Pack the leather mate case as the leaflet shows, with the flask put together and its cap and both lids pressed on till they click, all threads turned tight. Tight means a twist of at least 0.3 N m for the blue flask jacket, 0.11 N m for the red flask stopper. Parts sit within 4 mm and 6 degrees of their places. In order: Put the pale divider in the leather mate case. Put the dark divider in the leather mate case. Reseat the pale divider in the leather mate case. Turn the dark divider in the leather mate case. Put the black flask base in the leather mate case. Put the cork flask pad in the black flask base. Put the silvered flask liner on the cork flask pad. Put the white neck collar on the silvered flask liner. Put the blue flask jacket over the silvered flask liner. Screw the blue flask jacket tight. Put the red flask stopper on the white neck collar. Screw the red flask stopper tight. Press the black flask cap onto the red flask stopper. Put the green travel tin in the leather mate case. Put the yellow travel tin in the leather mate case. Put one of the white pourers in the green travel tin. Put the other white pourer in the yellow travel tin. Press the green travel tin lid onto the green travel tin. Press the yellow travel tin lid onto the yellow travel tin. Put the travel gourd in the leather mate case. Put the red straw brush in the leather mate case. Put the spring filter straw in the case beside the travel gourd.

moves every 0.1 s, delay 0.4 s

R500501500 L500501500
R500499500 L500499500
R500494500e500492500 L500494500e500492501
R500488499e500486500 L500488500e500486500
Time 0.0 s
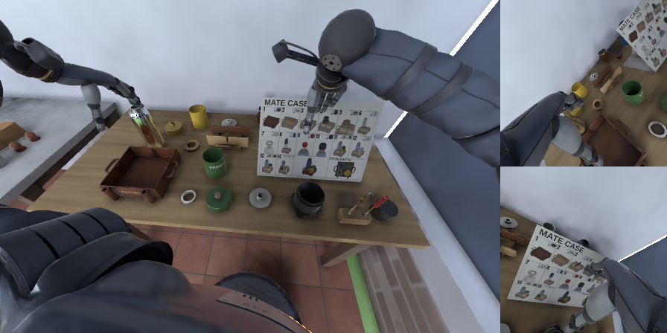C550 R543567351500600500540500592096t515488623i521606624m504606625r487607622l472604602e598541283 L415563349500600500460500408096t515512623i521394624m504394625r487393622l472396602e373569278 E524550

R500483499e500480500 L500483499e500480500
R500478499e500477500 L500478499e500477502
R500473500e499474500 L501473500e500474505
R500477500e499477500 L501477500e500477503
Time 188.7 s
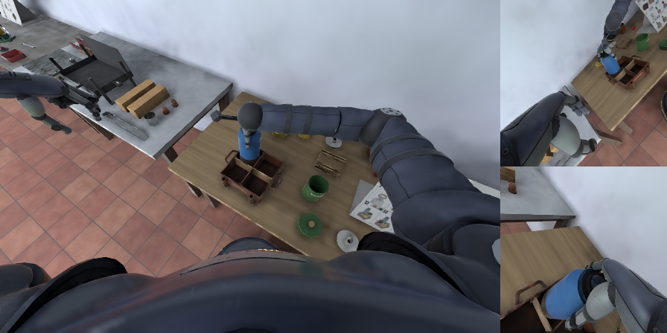C560 R501627359499600499512501599087t515494625i521597626m503594626r487590622l472590609e579575319 L396576327500600501429500429053t515487625i524420626m507419626r490460566l478461559e363552238 E495560

R500503500501525499500e476505504
R500503500501524499500t501530503m501484499
R500503499501516499500
hold
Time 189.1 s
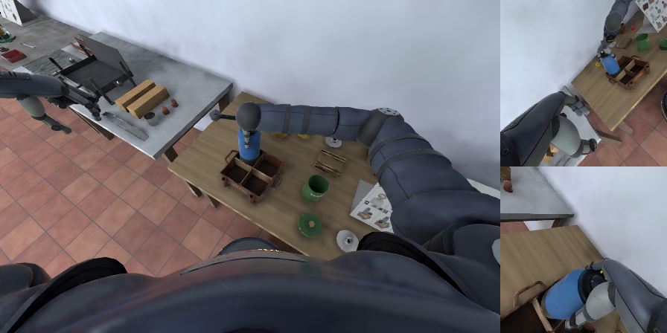C560 R501627359499600499519501598087t515494625i521597626m503594626r487590622l472590609e577576319 L396576327500600501429500429053t515487625i524420626m507419626r490460566l478461559e362552238 E495560

Rt505530503m500483499
hold
R501503499500502499500t506529503
R501503500500508499500
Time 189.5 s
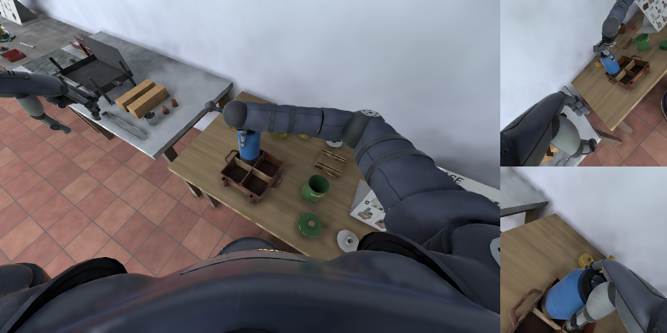C560 R501626359499600500547501588087t513494625i522597626m504595626r487590622l472590609e569578320 L396575327500600501429500429053t515487625i524420626m507419626r490460566l478461559e363552238 E495560

R500503500501515499500
R500503499501518499500e484498502
R501503499500518499500t507529503m499483499e485491504
R501503499500512499500
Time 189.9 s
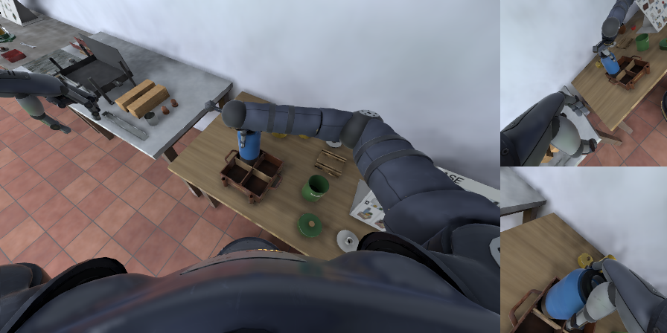C560 R501626359499600499548501588087t514494625i522597626m505595626r487590622l472590609e568578320 L396575327500600501429500429053t515487625i524420626m507419626r490460566l478461559e362552238 E495560

hold
hold
R501506499e497498501
R501508500501503499500t508529503i497484502e497496502
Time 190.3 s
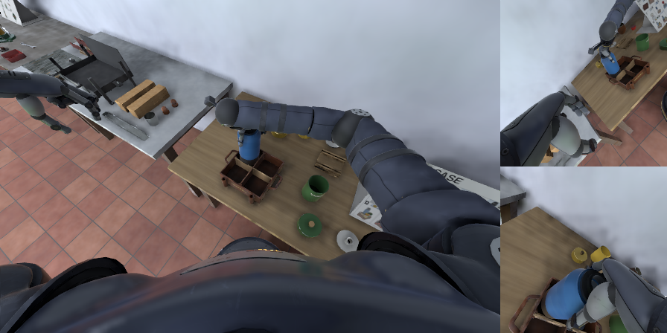C560 R501627359499600499566501575087t513494625i522597626m505595626r487590622l472590609e563577321 L396576327500600501429500429053t515487625i524420626m507419626r490460566l478461559e363552238 E495560

R501508499500508499500e493493503
R501508499500512499500e489493503
R501508499500510499500t511529503i497484501e491498501
Re493501500
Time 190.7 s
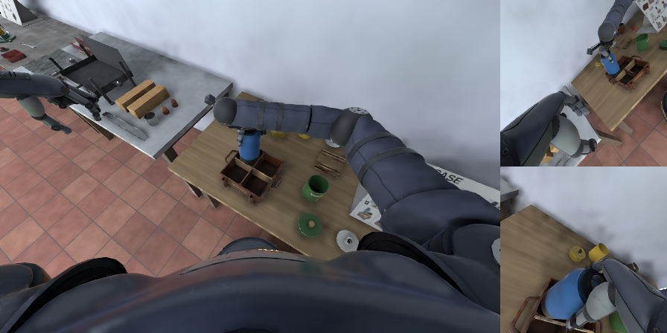C560 R501627359499600500568501573087t514494625i522597626m504595626r487590622l472590609e562577322 L396576327500600501429500429053t515487625i524420626m507419626r490460566l478461559e362552238 E495560

Rt517529503i496485501m498482498r500495500
R501508499
Rt518529503
R501504499500503499500t518529503r500498500
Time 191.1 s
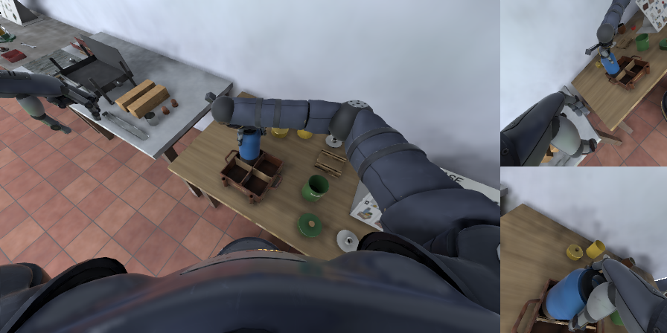C560 R501627359498600500574501567086t509495624i523596626m505595626r487590622l472590609e561573323 L396576327500600501429500429053t515487625i524420626m507419626r490460566l478461559e363552238 E495560

R501501499500501500500t513522503i497489501m499486499r500499500e500494502
R501500500t502507502i499496501m500496500l500501500
Rt493500499i501501500m501502500r500502500
Rt493499498i501502500m501503500r500503500l500502499
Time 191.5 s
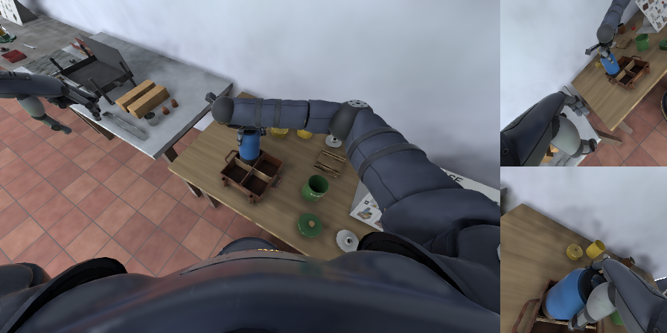C560 R501627359498600500574501568086t511495624i523596626m505595626r487589622l472590609e561573323 L396576327500600501429500429053t515487625i524420626m507419626r490460566l478461559e362552238 E495560

Rt495499498i501503500m501504500r500505500l500503499
R500501500t498497498m500505500r500505500l500504498
Rt501490495i500514494m500517495r500514499l500514493
Rt498489495i499513494m499515495r501517497l500518490
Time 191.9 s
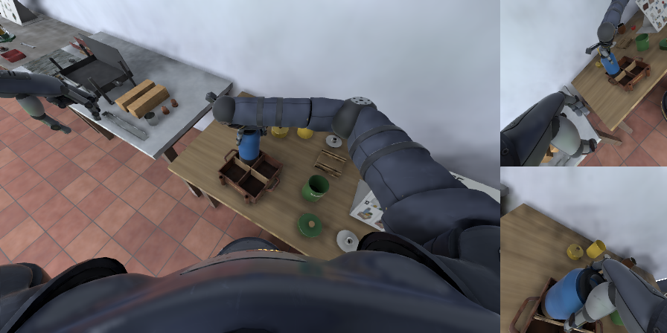C560 R501626359498600500574501567090t514491624i522598626m505596626r487589622l472590609e561571323 L396576327500600501429500429053t515487625i524420626m507419626r490460566l478461559e363552238 E495560

Rt503492497r501517496
Rt504497500r500510496
Rr500505498
Rl499502498
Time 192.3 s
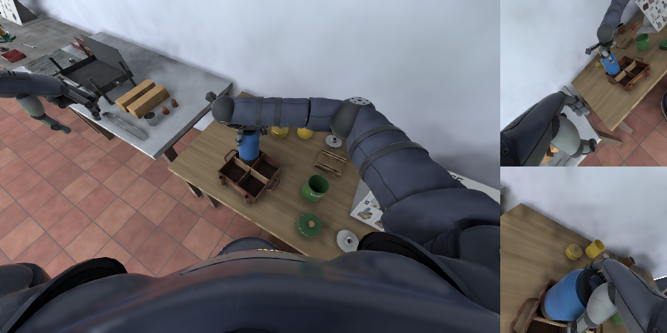C560 R501627359498600500574501567096t511488621i523604624m505604625r487597622l473596607e561572323 L396575327500600501429500429053t515487625i524420626m507419626r490460566l478461559e362552238 E495560

hold
hold
R500488500e501483504 Lt500502500i500498500m500499500
R500473500e500464508
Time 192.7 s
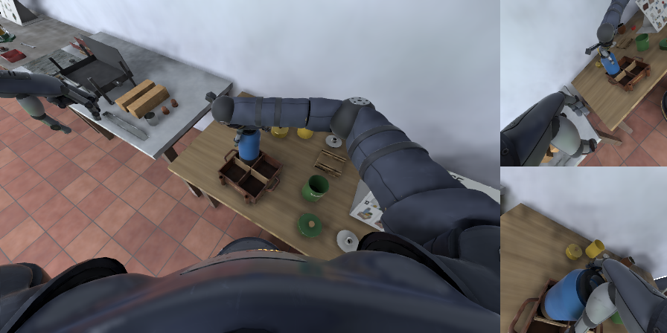C560 R501627359498600500574501567096t515480619i522613620m504614621r488615617l472610599e561572323 L396576327500600501429500429053t515487625i524420626m507419626r490460566l478461559e362552238 E495560

R500463500e500453508
R502460499500499500500e503449505
R509460498500495500500e511446501
R519463497500489500500e526451496
R535471494499481500500e548466490
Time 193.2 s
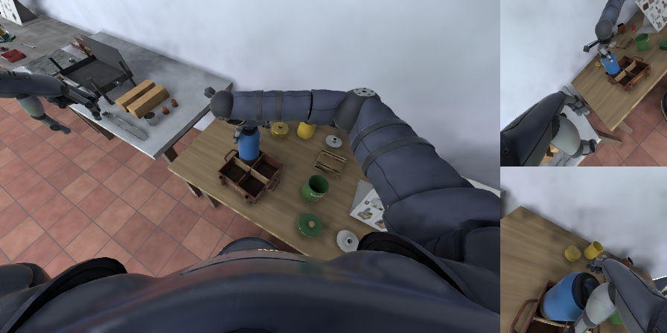C560 R501619359498600501574501567096t515480619i522613620m504614621r488615617l472609599e561559325 L396575326500600501429500429056t515488625i524418626m507418626r490460566l478461559e362553238 E495560

R547480492499474499500e565480483
R552484491500471500500e573486474
R552486490500471500500e574496466
R551485490500471500500e573503457
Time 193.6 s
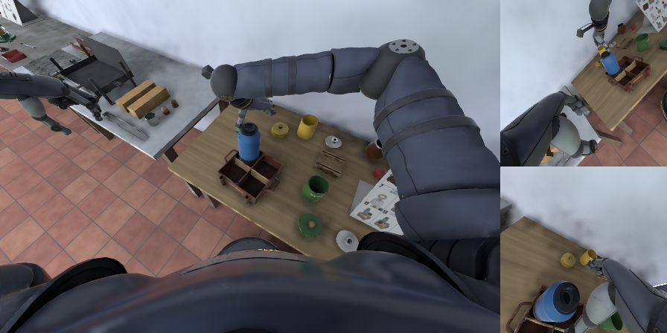C560 R505604358498600501568500573096t515480619i522613620m504614621r488615617l472609599e567543325 L396576327500600501429500429056t515489625i524418626m507418626r490460566l478461559e363552238 E495560

R551485491500470499500
R551485491500470499500
R552486490500470500500
R552486491500470500500
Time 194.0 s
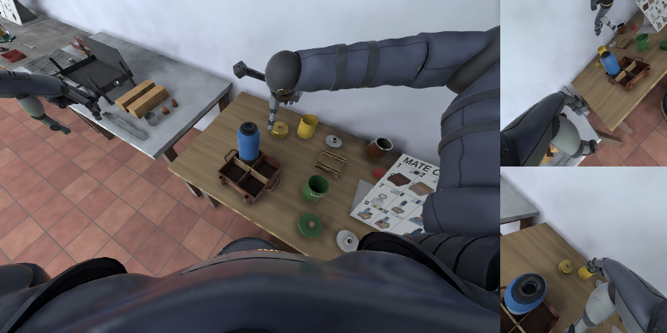C560 R526595354498600500533500594096t515480619i522613620m504614621r488615617l472609599e597537314 L396576327500600501429500429056t515489625i524418626m507418626r490460566l478461559e362552238 E495560

R552486491500470499500
R552486491500471499500
R552486492500471499500
R551486492500470499500
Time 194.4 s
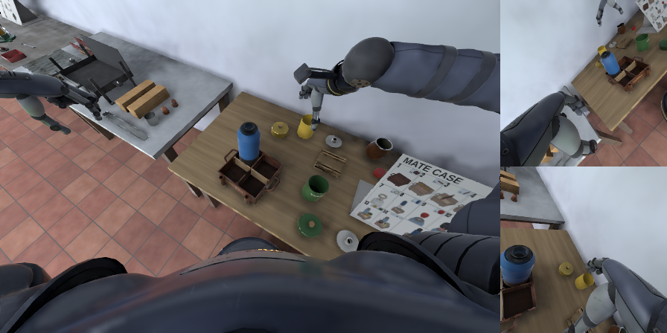C560 R548588350499600500488500599096t515480619i522613620m504614621r488615617l472609599e625540289 L396576327500600501429500429056t515489625i524418626m507418626r490460566l478461559e362552238 E495560

R548486492500471500500
R539489493500476500500
R528493495500482499500
R515497497500490499500
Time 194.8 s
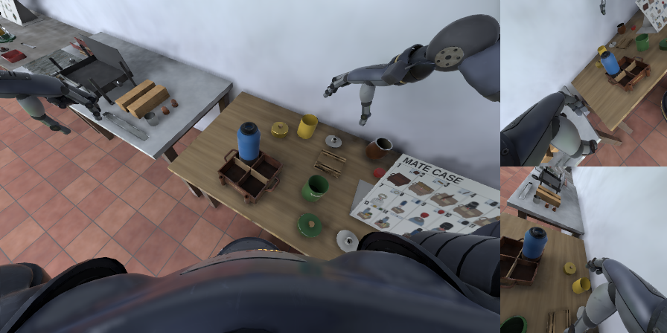C560 R571581346500600500446500584096t515480619i522613620m504614621r488615617l472609599e636546266 L396576327500600501429500429056t515489625i524418626m507418626r490460566l478461559e362552238 E495560

hold
hold
hold
B500500499
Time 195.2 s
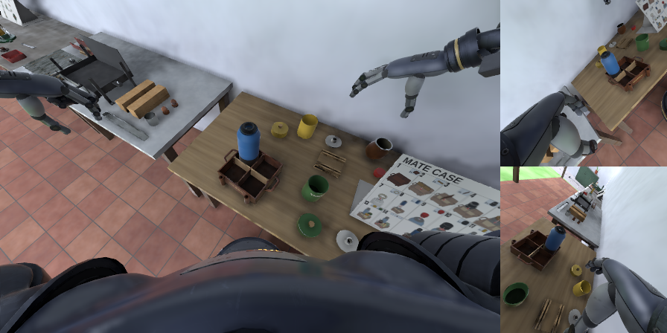C560 R589576343499600500420499560096t515480619i522613620m504614621r488615617l472609599e638547260 L396576327500600501429500429056t515489625i524418626m507418626r490460566l478461559e362552238 E495560

B501500494
B501500487
B501500480
B502500474
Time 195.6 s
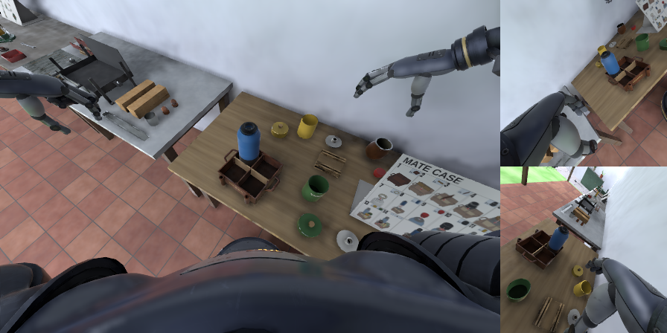C560 R590576343500600500418500558096t515480619i522613620m504614621r488615617l472609599e638547259 L396576327500600501429500429056t515489625i524418626m507418626r490460566l478461559e362552238 E495560

L501501500 B503500468
R501501500 L501501501 B504500462
R501501500 B504500456
B504500451
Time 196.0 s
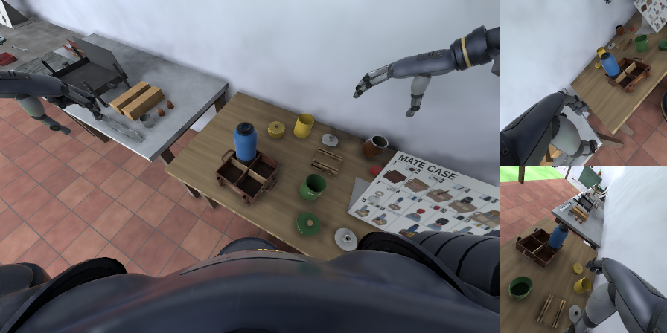C560 R590576343500600500418500558096t515480619i522613620m504614621r488615617l472609599e638547259 L396576327500600501429500429056t515489625i524418626m507418626r490460566l478461559e363552238 E495560

L501501500 B505500446
R501501499 B505500441
B506500436
B506500432
